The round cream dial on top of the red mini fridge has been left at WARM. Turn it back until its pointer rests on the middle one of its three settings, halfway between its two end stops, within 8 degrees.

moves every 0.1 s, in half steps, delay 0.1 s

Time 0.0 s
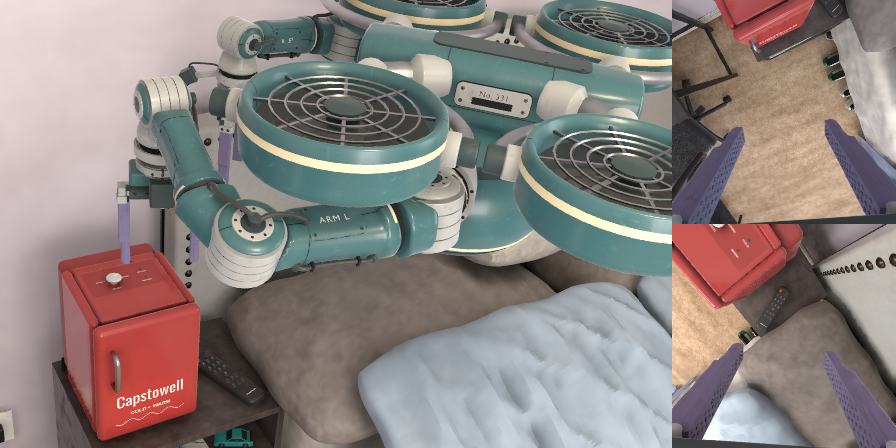C532 R476683575499600499518501598080e519631610 L459675493499600502598500521080e490637450

hold
R483498491503502510500
R458496477507504523500
R438496466508504533500
R433494464509506537500
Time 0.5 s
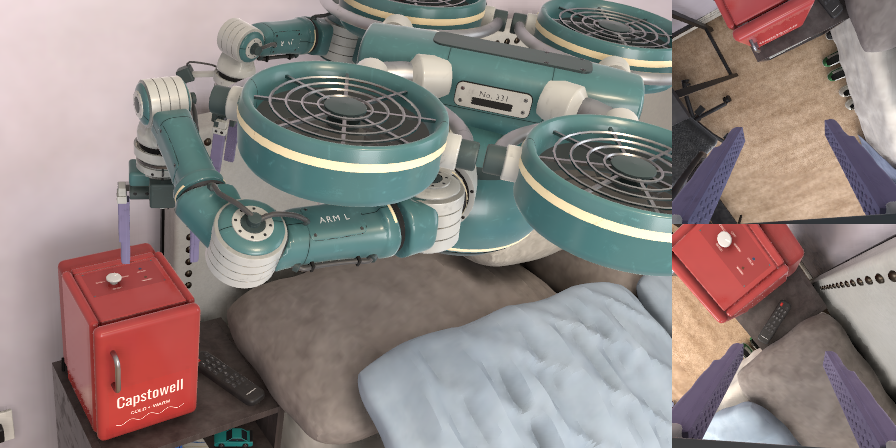C532 R468683571486599503520500598080e517630607 L459675493499600502598500521080e490637450

R433492464510506539500
R433492464510506539500
R431492464510506539500
R431492464510506539500
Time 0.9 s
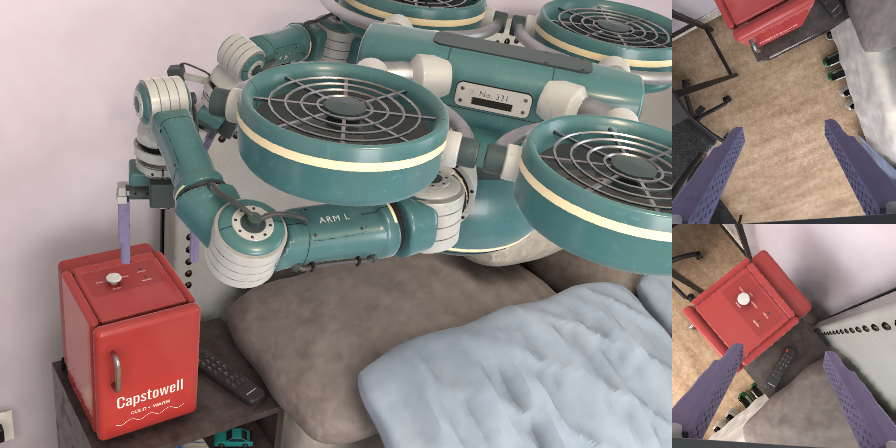C532 R454681564461591511525499597080e513630600 L459675493499600502598500521080e490637450

R433492464509506537500
R435490463509506537500
R435490465509506537500
R441490470508506535500
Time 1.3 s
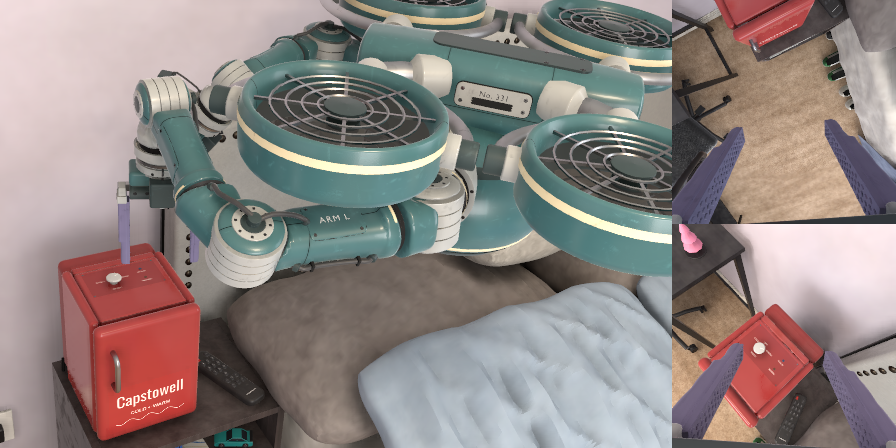C532 R441679556439577519529499596080e510631590 L459675493499600502598500521080e490637450

R458492477507504525500
R480496489504502513500
hold
hold
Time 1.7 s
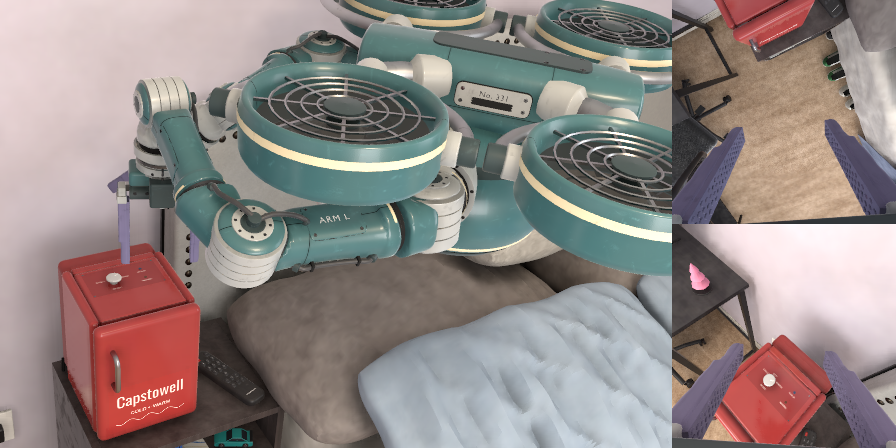C532 R435678553431569523531500595080e508632585 L459675493499600502598500521080e490637450

hold
R500502500
R500508500e500506500 L500508500e500508500
R500522500e500518500 L500522500e500522500
R500536500e500532500 L500536500e500532500
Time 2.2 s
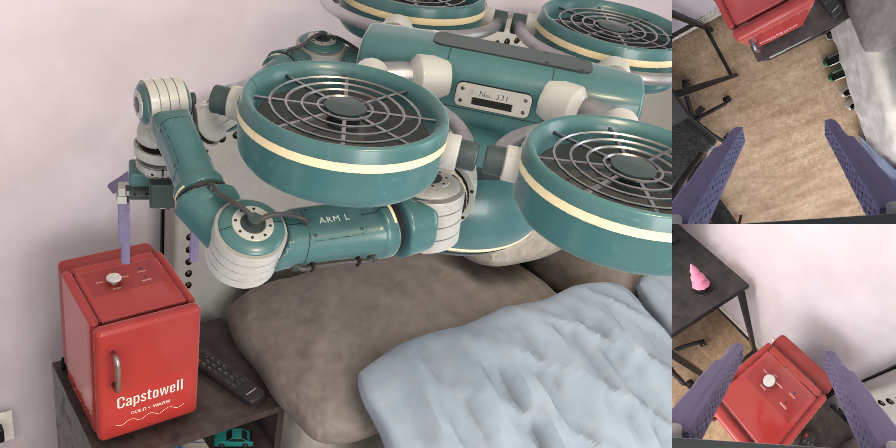C532 R435680553431569523531500595080e508634585 L459676493499600502598500521080e490638450

R500544500e500540500 L500544500e501538498
R500544500e500540500 L500544500e501540498
R500542500e500540500 L500542500e500540500
R500536500e500538500 L500538500e500538500
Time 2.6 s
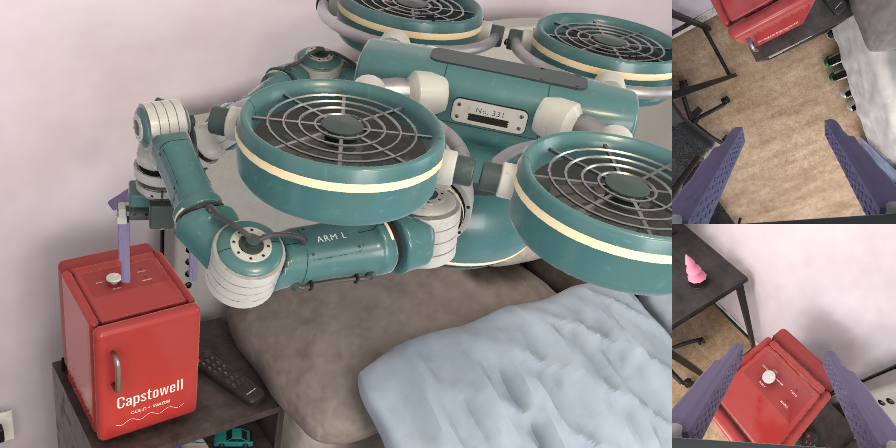C532 R435689553431569523531500595080e508642585 L459685493499600502598500521080e490647450

R500538500e500538500 L500538500e500538500
R500536500e500538500 L500536500e500538500
R500536500e500538500 L500536500e500538500
R500538500e500538500 L500538500e500538500
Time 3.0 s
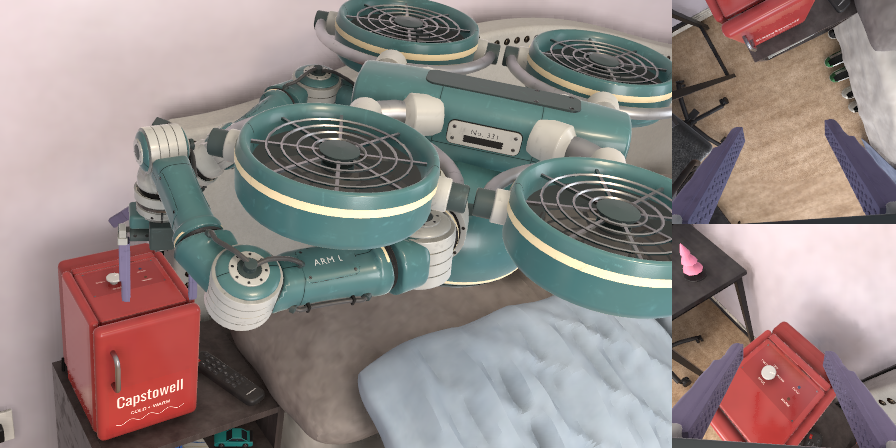C532 R435696553431569523531500595080e508650585 L459693493499600502598500521080e490655450

R500538500e500538500 L500538500e500538500
R500538500e500538500 L500538500e500538500
R500538500e500538500 L500536500e500538500
R500538500e500538500 L500538500e500538500
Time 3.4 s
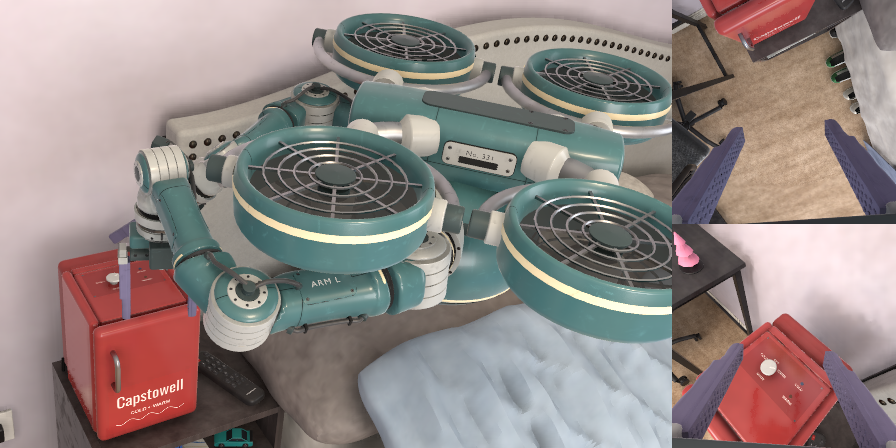C532 R435704553431569523531500595080e508658585 L459701493499600502598500521080e490662450

R500538500e500538500 L500538500e500538500
R500538500e500538500 L500538500e500538500
R500530500e500534500 L500532500e499536502
R500518500e500524500 L500518500e499526502
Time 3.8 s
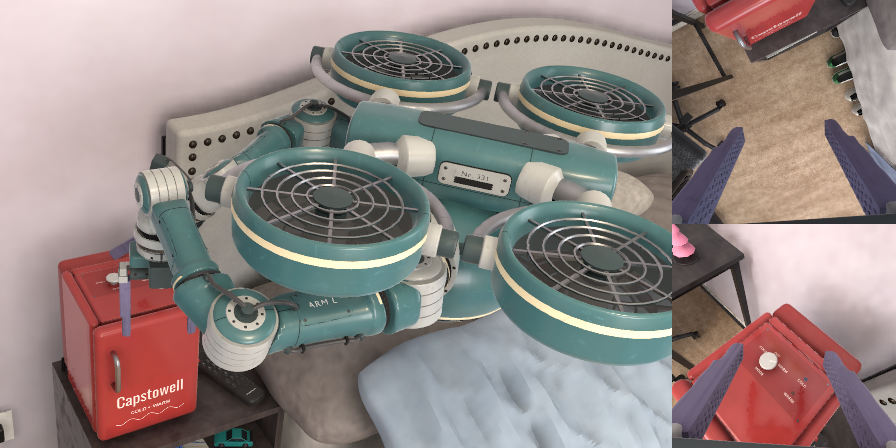C532 R435712553431569523531500595080e508666585 L459709493499600502598500521080e490670450

hold
hold
hold
hold
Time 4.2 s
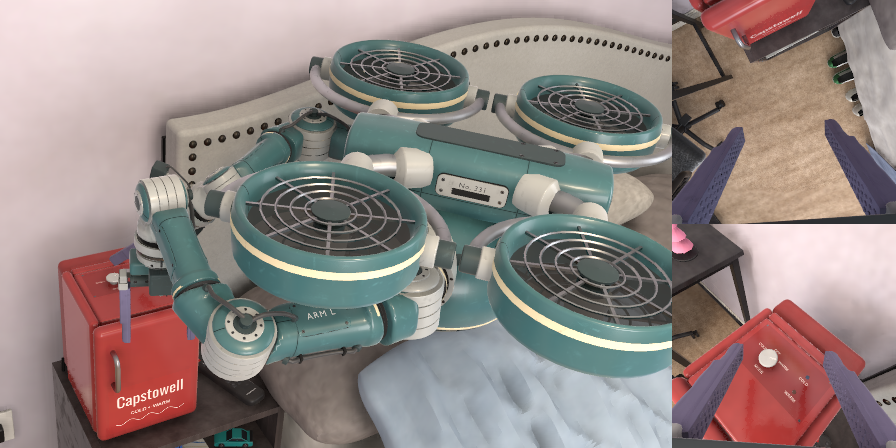C532 R435713553431569523531500595080e508667585 L459710493499600502598500521080e490671450

hold
R489526491500500500486
R480550483500500500472
R476558482
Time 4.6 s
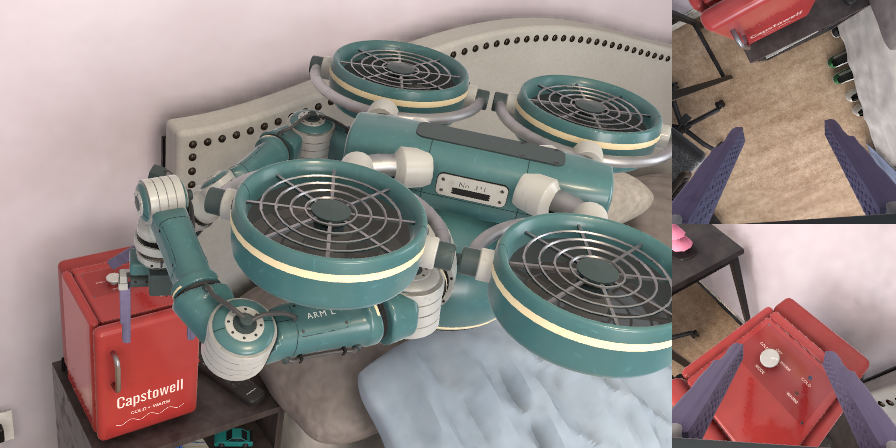C532 R433718552431569523531500595080e508670582 L459710493499600502598500521080e490672450

R478552490498500501460
R480542496498498501464
R485530500500498500500
R492516502
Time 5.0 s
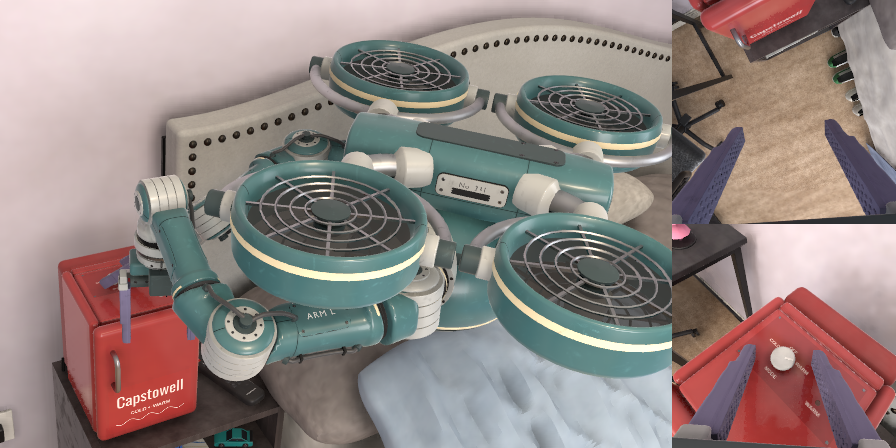C532 R429727551431569522531500595047e507675578 L459710493499600502598500521080e490672450

hold
hold
R500500500500500500462
hold
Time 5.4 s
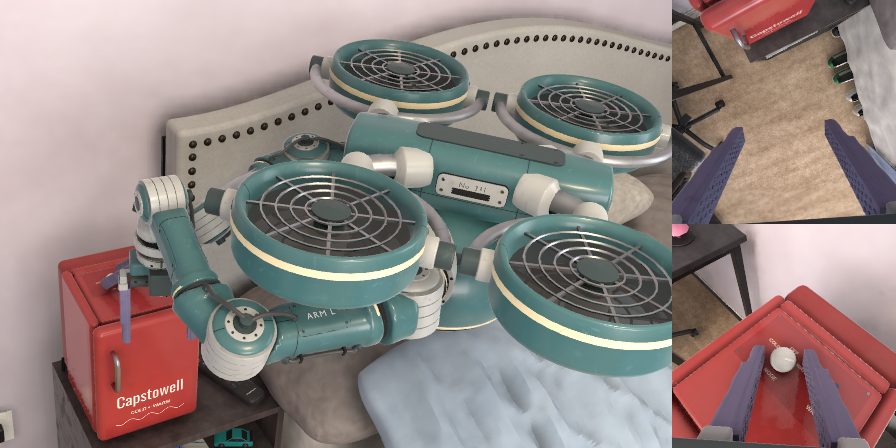C532 R429728551431569522530500595029e507676578 L459710493499600502598500521080e490672450

hold
R500500500
hold
R500500500500490500500
R499500498500478500500
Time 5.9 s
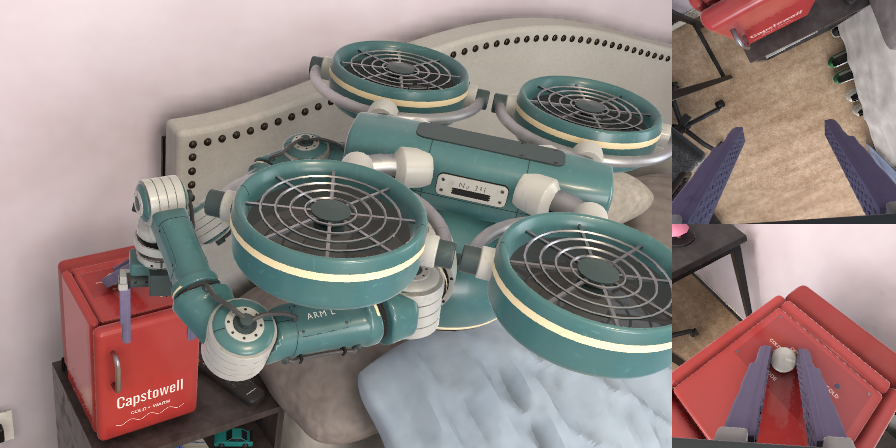C532 R429728551431569522530500595025e507676579 L459710493499600502598500521080e490672450

R499500498500468500500
R499500498500464500500
R499500498500462500500
R499500498500460500500
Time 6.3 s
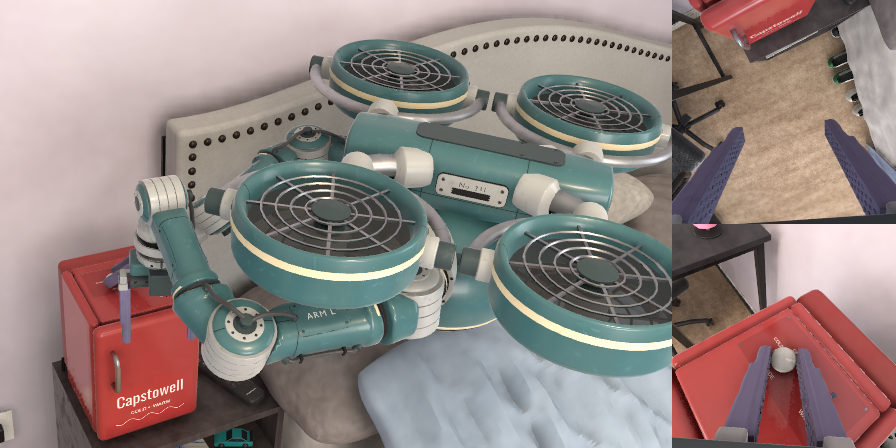C532 R429728550428569505507500600025e509675589 L459710493499600502598500521080e490672450

R499500498500460500500
R499500498500462500500
R499500498500462500500
R501500498500460500500
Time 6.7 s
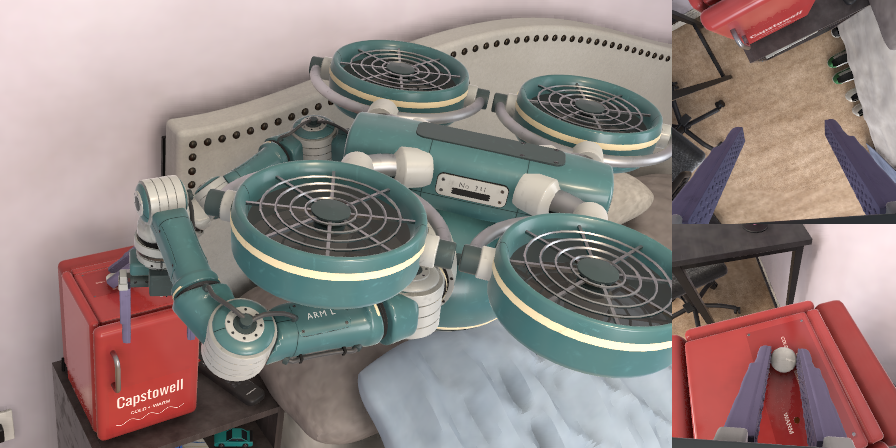C532 R429728550430569485479500598025e512675596 L459710493499600502598500521080e490672450

R501502498500460500500
R501502498500460500500
R501502498500460500500
R501500498500462500500
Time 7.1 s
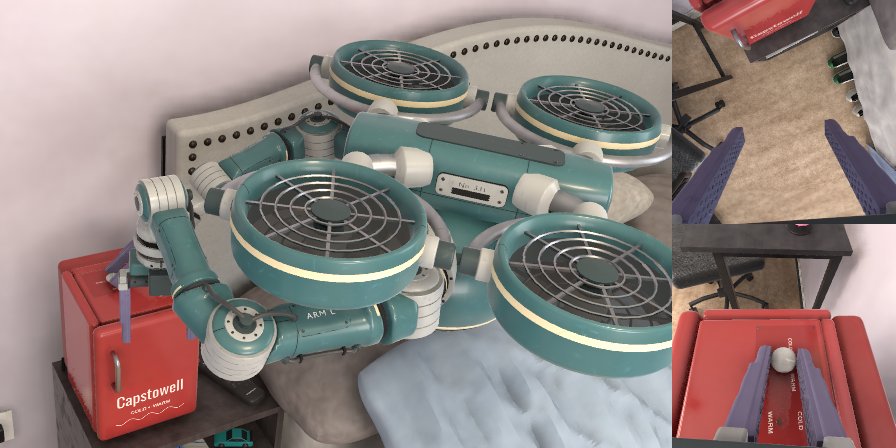C532 R429728550437569465452500588025e513675599 L459710493499600502598500521080e490672450

R501500498500466500500
R499500498500474500500
R500500500500484500500
hold
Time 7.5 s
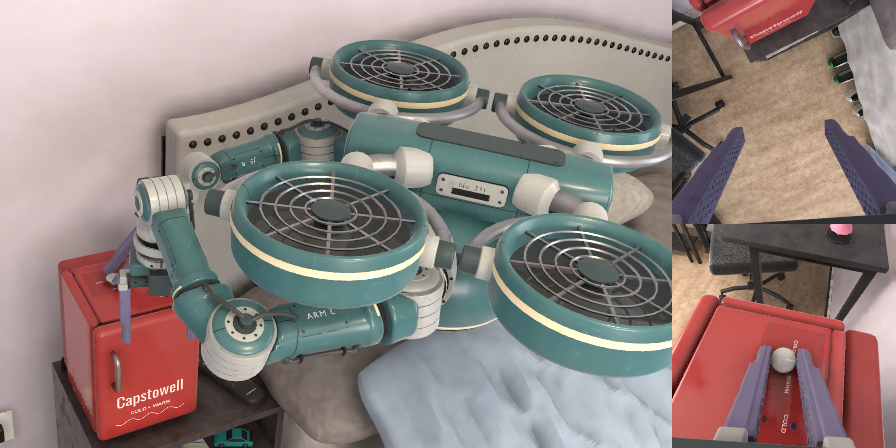C532 R429728549446569452434500575025e513679598 L459710493499600502598500521080e490672450

R500500500
hold
hold
R500500500500500500513
hold
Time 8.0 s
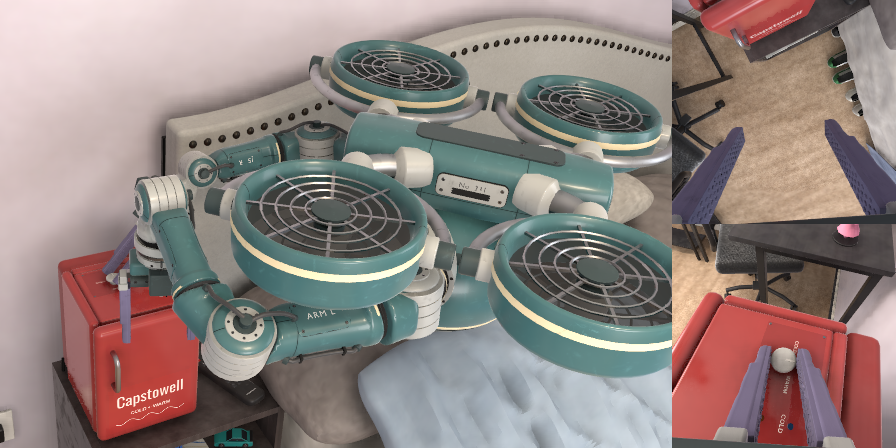C532 R429728549447569452433500574025e513679598 L459710493499600502598500521080e490672450

hold
hold
hold
hold
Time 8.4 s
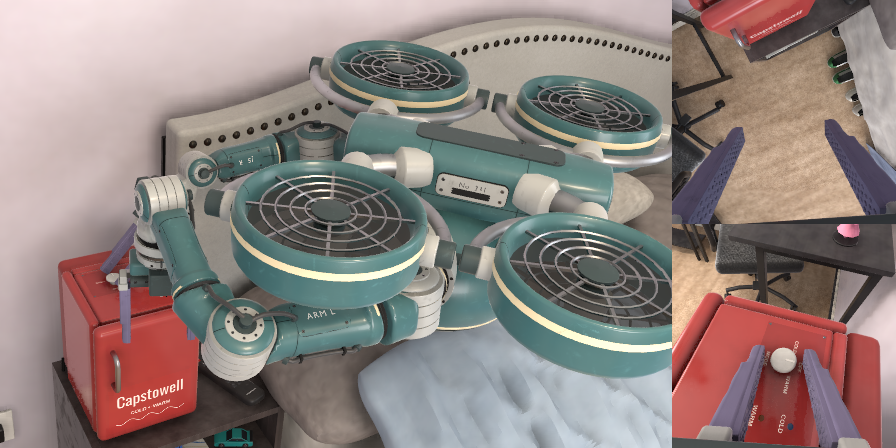C532 R429728549447569452433500574038e513679598 L459710493499600502598500521080e490672450

R502492501500500500540
R508474506500500500540
R512452513500500500533
R518434518
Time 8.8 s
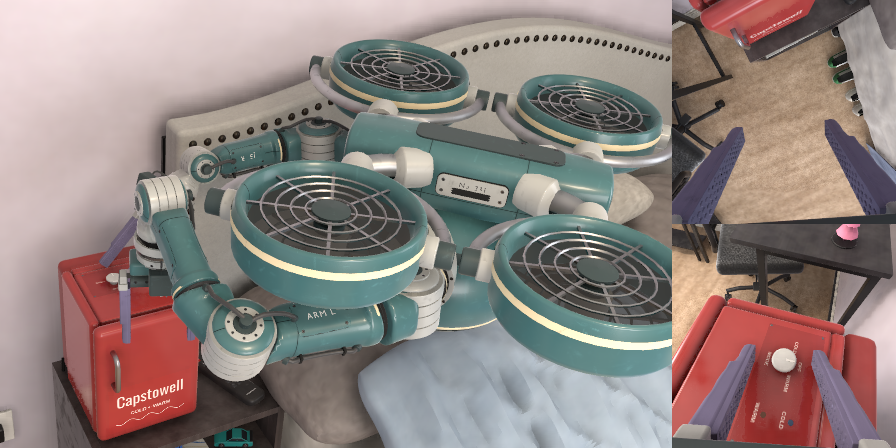C532 R431723550447569452433500574065e514676601 L459710493499600502598500521080e490672450

R520426517
R520422519
R520428517
R517440514
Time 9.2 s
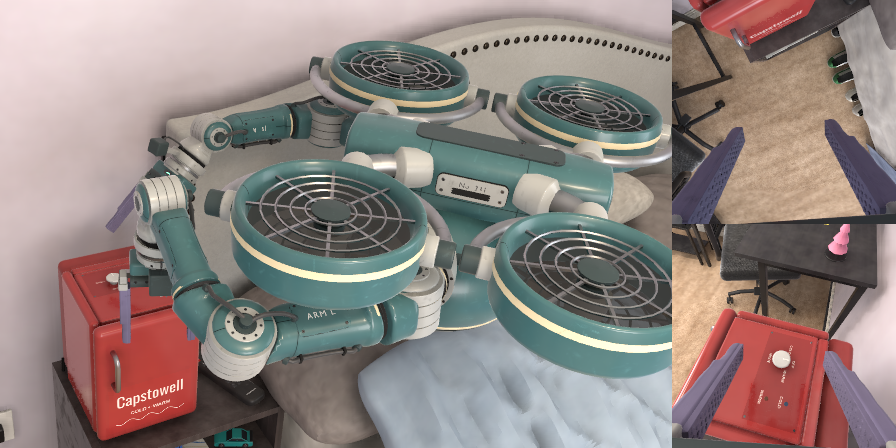C532 R435707554446569452433500574080e517668607 L459710493499600502598500521080e490672450

R511458509
R506480505
hold
R500500500
